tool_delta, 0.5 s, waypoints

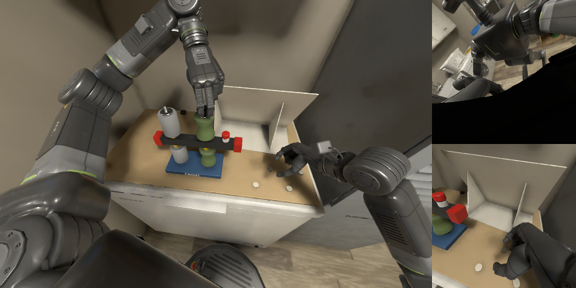R 196 398 267, -50 87 8, 15 0 99, 32, tips 16 15 124, 15 79 125, 6 43 74, -10 40 66, -22 39 59. L -42 220 336, 1 100 0, -35 0 94, 29, tips 15 -25 124, 25 -68 126, 6 -70 126, -10 -43 56, -22 -41 51. Base. Head 23 44. Camera 1357, -2 73 68, 100 2 0

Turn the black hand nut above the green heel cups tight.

R499501500500500500501t501500500i500500500m500500500r500500500l500500500 L499500500499501423511t500506500i499493500m500495500r500501502l500501503 B500500500
